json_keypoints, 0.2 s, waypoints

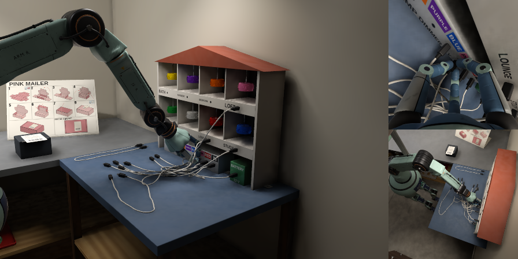R 711 -1 42, 68 -5 -73, 30 -89 34, 10, tips 0 -9 146, 13 8 146, -10 11 147. Base. Camera -17 -975 454, 58 78 -24, 80 -59 1
{"arm": {"points": [629.5, 4.4, 129.2, 707.0, 12.3, 36.7, 716.0, -14.5, 46.8], "thumb": [0.0, -8.5, 146.2], "index": [13.3, 7.7, 146.4], "middle": [-10.5, 11.0, 146.6]}, "base": [0.0, 0.0, 0.000]}

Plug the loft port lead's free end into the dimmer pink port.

{"arm": {"points": [633.3, 8.3, 128.5, 714.3, 9.4, 39.5, 719.7, -8.6, 46.4], "thumb": [0.0, 4.1, 139.6], "index": [13.2, 7.7, 146.5], "middle": [0.3, -5.3, 137.5]}, "base": [0.1, 0.0, 0.000]}
